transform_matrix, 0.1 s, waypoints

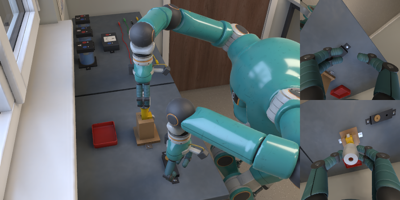R 526 72 174, 0 0 -100, 17 99 0, 28, tips 0 -23 145, 12 23 146, -12 22 146. L 457 303 77, -2 -3 -100, 65 76 -3, 31, tips 0 25 130, 12 -23 131, -12 -24 131. Base. Camera 598 830 779, -9 -77 -63, -99 13 -2
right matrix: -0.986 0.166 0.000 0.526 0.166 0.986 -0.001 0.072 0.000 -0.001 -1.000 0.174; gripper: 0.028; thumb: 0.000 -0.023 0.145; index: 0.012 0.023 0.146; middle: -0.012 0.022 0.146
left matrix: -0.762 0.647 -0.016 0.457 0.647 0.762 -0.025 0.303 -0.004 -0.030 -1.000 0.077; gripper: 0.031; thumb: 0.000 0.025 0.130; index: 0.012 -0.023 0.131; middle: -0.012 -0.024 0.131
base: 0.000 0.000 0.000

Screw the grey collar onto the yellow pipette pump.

right matrix: -0.803 0.596 0.000 0.525 0.596 0.803 0.000 0.073 0.000 0.000 -1.000 0.174; gripper: 0.014; thumb: 0.000 -0.002 0.137; index: 0.012 0.007 0.141; middle: -0.012 0.006 0.141
left matrix: -0.754 0.657 -0.017 0.456 0.657 0.753 -0.024 0.303 -0.003 -0.029 -1.000 0.077; gripper: 0.032
base: -0.001 0.000 0.000
